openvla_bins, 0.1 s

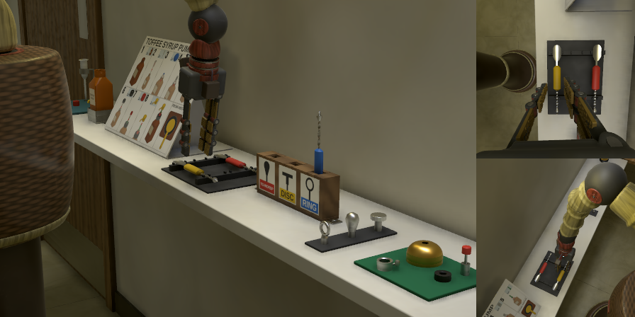R -93 -30 1697, -11 90 42, 84 -14 53, 38. Camera 482, -1 -97 -25

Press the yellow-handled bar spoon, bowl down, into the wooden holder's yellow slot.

128 130 129 129 129 130 74
